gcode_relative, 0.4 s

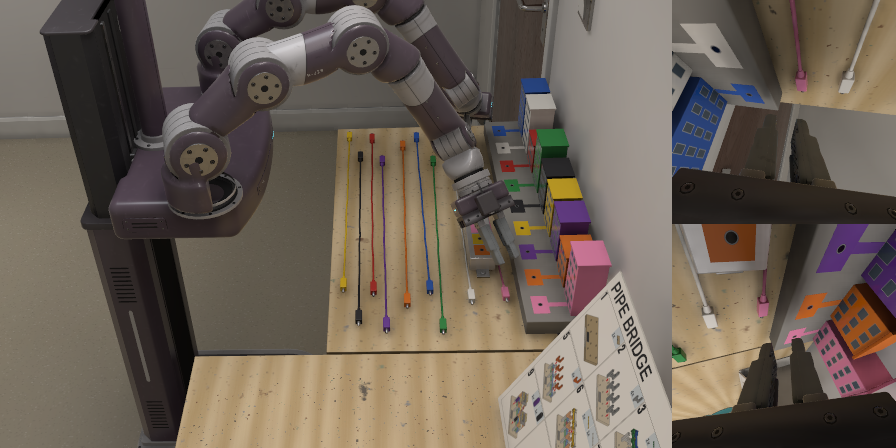R 581 -210 83, 40 -58 -72, 91 34 23, 18. L 579 278 76, 25 67 -70, -96 29 -7, 18. Base. Camera 364 -1375 1049, -5 79 -61, 100 3 -5

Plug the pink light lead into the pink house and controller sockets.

T1 G91 G1 X-0.3 Y1.2 Z-14.4 A0.6 B0.8 C-15.4 S18.0
T2 G91 G1 X-2.8 Y-1.5 Z-8.8 A-1.9 B3.8 C14.8 S18.0
